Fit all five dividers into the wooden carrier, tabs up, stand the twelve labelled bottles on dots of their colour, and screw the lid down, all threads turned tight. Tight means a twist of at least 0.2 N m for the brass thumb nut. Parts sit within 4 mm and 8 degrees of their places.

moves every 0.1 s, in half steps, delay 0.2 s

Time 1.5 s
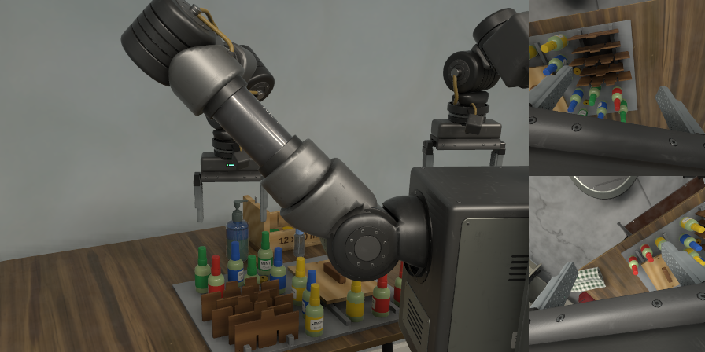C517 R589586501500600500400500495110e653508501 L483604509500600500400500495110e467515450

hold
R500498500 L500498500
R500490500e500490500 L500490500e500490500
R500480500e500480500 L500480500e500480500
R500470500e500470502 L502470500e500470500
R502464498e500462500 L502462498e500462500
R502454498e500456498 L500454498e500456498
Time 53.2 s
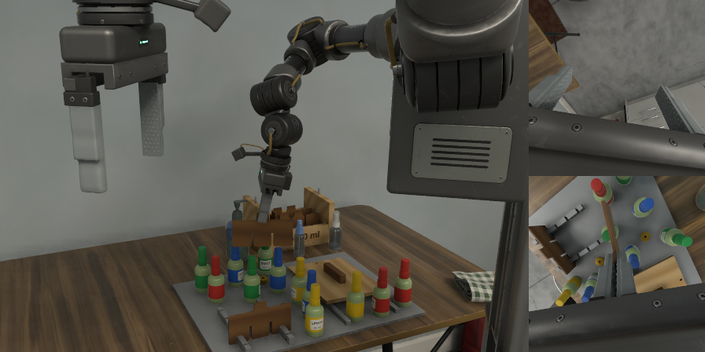C517 R497625562479598498495501600003e527527612 L468541377500600500479500402110e521452346

R530494611502538500500
R532494613500540500500e595482532
R532496611500540500500
R532496609500540500500
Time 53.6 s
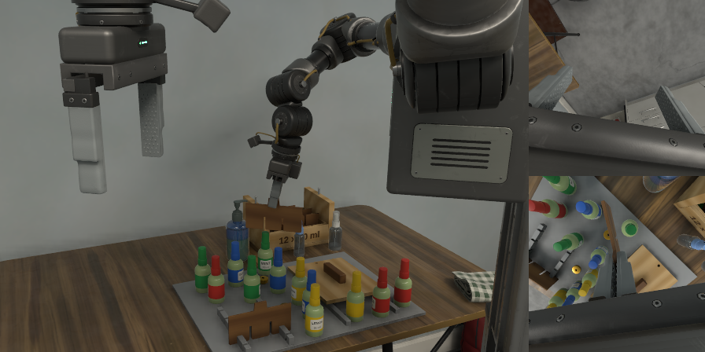C517 R504623585480598505523500597003e548525623 L468541377500600500479500402110e521452346

R532496611502540500500
R532494611502540500500
R532494611500538500500
R532494611500538500500
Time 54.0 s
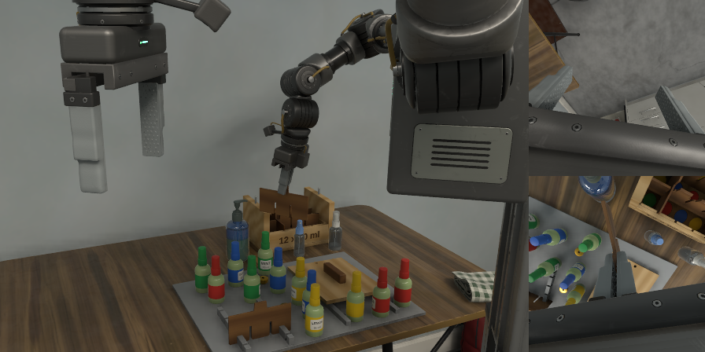C517 R510623608482598511550500586003e566523627 L468541377500600500479500402110e521452346

R532496611502540500500
R534496609502540500500
R532496609502540500500
R534500607500538500500
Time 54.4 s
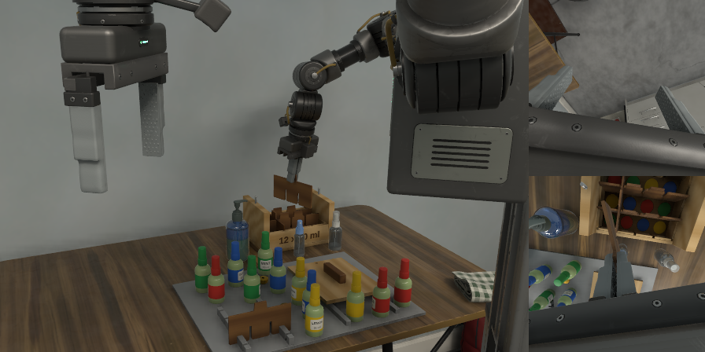C517 R517622631485598515572500569003e578522628 L469541377500600500479500402110e521452346

R532506603500536500500
R525512583502530500500e490498502
R514520553502520500500
R505518526
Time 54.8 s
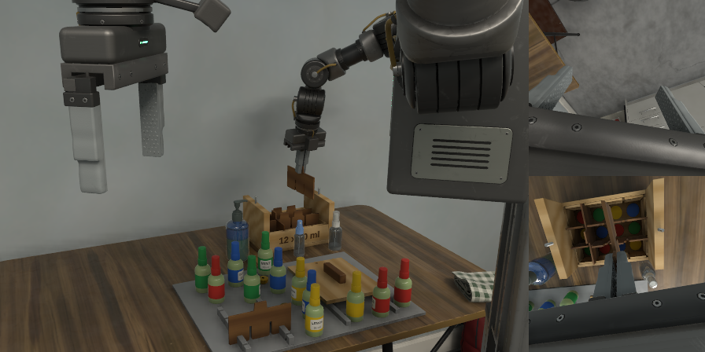C517 R524622653490598518588501547003e582523628 L469541377500600500479500402110e521452346

R502512508
hold
hold
hold
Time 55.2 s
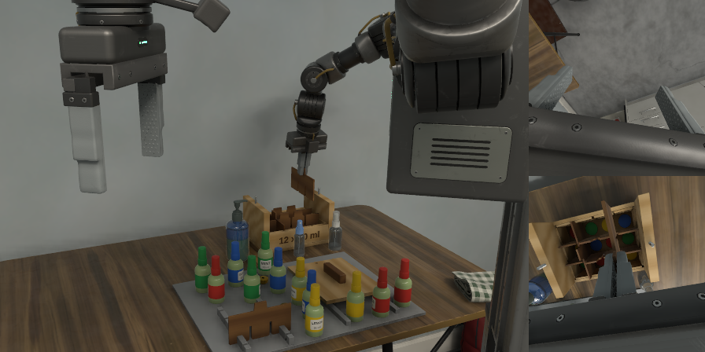C517 R525626658491598519591500542003e580523628 L468541377500600500479500402110e521451346

R500524498
R500550498
R500564498
R500560500
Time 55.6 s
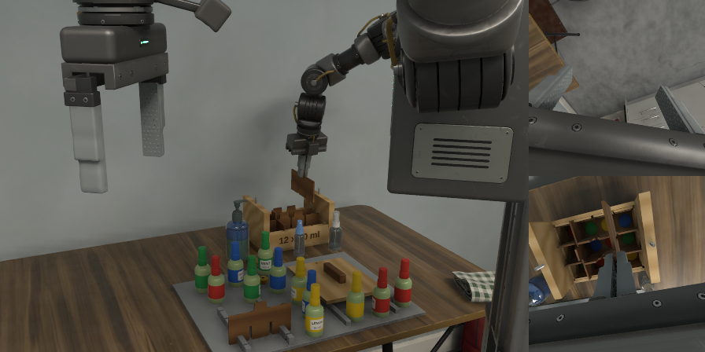C517 R525629657491598519591500542003e579523628 L469541377500600500479500402110e521451346

R500546500
R500530500
R500522498
R502520498
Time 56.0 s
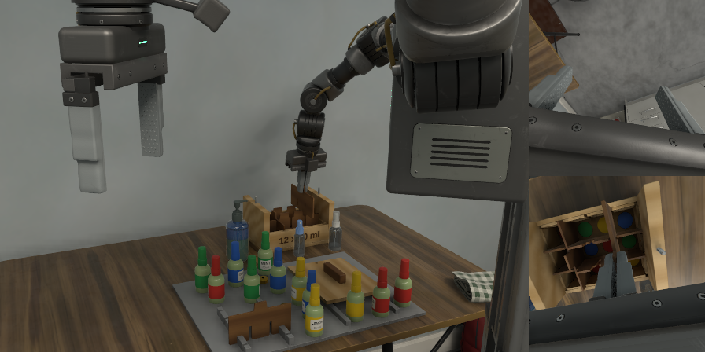C517 R525640657491598519591500542003e573528628 L468541377500600500479500402110e521451346

R500512500
hold
R500500500
hold
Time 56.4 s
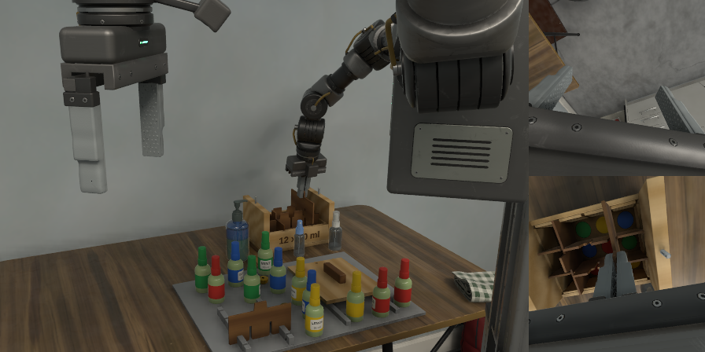C517 R525643657491598519591500542003e571530627 L468541377500600500479500402110e521451346

hold
R500502500
R500506500
R500510500
R500510500
R500510500
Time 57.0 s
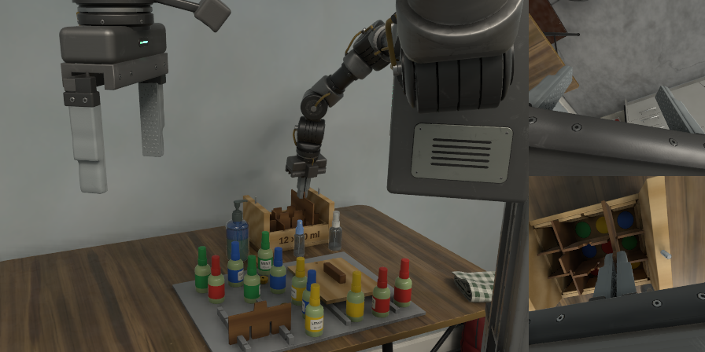C517 R525644657491598519591500542003e570530627 L469541377500600500479500402110e521451346

R500510500
R502512500
R502512500
R502510500500500498500
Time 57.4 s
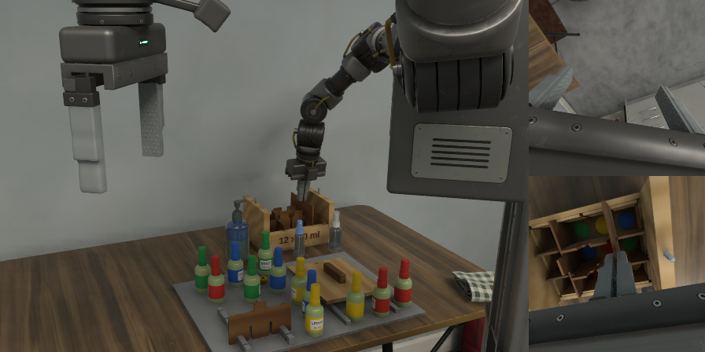C517 R525646657491598519591500542003e569532627 L468541377500600500479500402110e521451346

R500510500
R500510500
R500510500
R502510500
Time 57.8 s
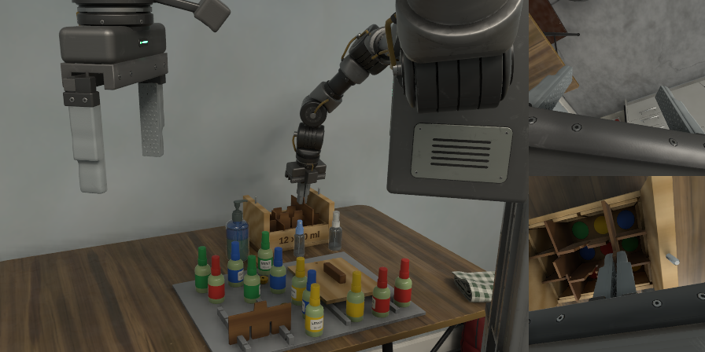C517 R525648657491598519591500542003e568533627 L468541377500600500479500402110e521451346

R502512500
R502512500
R500512500
R500510500
